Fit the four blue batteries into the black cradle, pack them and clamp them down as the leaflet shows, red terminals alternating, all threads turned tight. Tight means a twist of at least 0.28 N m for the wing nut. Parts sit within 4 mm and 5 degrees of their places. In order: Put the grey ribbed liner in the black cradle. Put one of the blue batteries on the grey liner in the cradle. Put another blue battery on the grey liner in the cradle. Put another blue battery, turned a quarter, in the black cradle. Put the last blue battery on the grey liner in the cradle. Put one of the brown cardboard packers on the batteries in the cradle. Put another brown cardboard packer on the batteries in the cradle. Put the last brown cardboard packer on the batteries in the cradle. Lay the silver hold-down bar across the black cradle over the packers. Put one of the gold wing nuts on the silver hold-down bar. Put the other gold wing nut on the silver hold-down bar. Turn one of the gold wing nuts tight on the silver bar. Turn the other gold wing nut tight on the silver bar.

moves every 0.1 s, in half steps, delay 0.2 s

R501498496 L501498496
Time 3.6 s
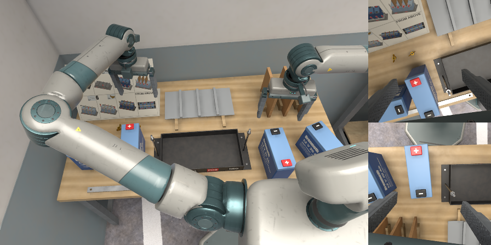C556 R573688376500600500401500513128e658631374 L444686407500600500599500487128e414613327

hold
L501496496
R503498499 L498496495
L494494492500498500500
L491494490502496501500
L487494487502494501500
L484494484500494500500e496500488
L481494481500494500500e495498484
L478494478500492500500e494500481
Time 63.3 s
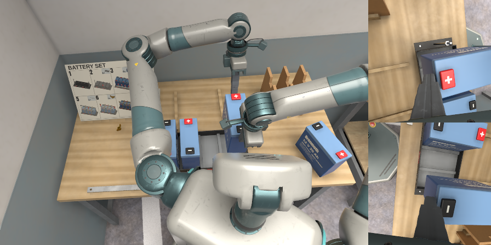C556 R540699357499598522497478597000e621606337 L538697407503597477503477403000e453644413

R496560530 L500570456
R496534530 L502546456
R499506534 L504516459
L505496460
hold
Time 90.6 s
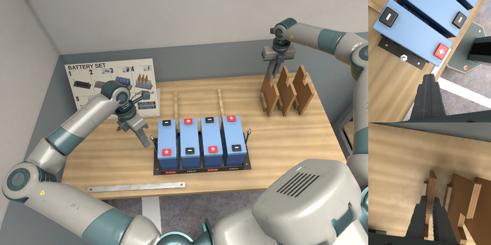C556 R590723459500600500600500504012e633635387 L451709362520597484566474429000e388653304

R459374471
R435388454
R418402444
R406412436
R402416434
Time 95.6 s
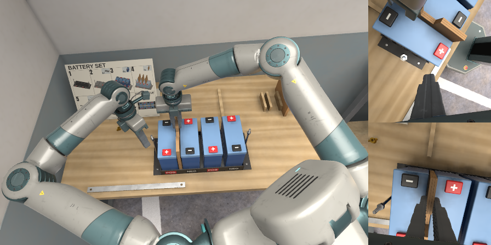C556 R479719388500600500600500504012e557619376 L451709362520597484566474429000e388653304

R503508497
hold
R503500499
hold
hold
R503498499500500500516
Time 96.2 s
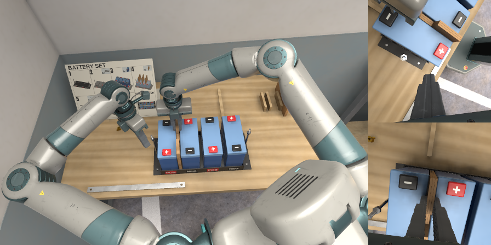C556 R479722388500600500600500504012e557621376 L451709362520597484566474429000e388653304

hold
R503494499
R503490499
R503474499
R504454499
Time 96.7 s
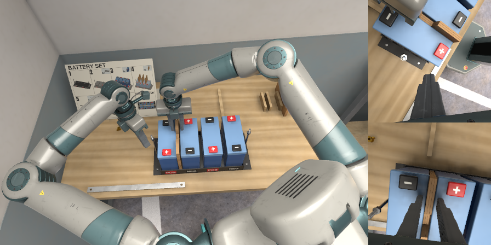C556 R479722388500600500600500504028e557621376 L451709362520597484566474429000e388653304

R519426507
R537410517
R569424534
R597454550e583470518
R617482559
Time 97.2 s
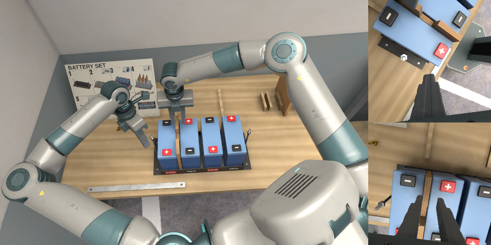C556 R484709391500600500600500504028e564613376 L451709362520597484566474429000e388653304

R624498564
R625502566
R626504565500500500503
R628506565
R628506565
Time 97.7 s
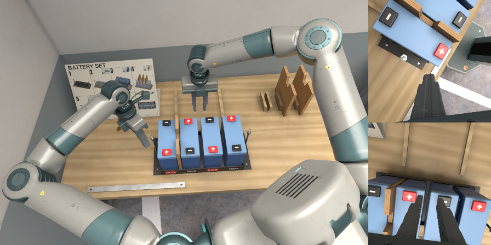C556 R509707405500600500600500504031e586610381 L451709362520597484566474429000e388653304

R628506565
R627506567
R628506565e587516507
R626506565501500498503
R628506565
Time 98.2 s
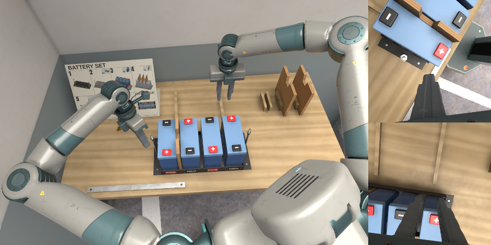C556 R535709419500600499600500504031e608613383 L451709362520597484566474429000e388653304

R626506565
R627506567e586546502
R627508567e584552502
R628508565e574548500
R628506565500500500503e563538496
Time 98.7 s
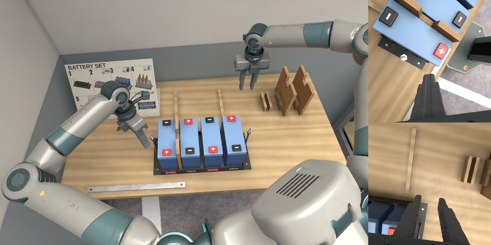C556 R560710433500600500600500504034e626619383 L451709362520597484566474429000e388653304

R626506565e553532495
R626506565500500500505
R625506566
R626506565
R622506563503500499500
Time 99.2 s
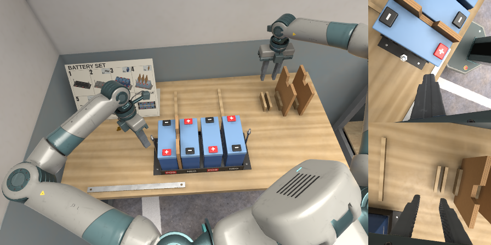C556 R586712447499600499600501505039e639626382 L451709362520597484566474429000e388653304

R613504558503500499503
R592504547
R567502534
R538500517
hold
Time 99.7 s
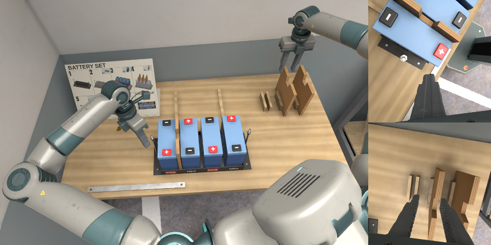C556 R608713459499600499600501505042e643632382 L452709362520597484566474429000e388653304

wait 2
R501498498
hold
R501508498
R501522498
R501540498
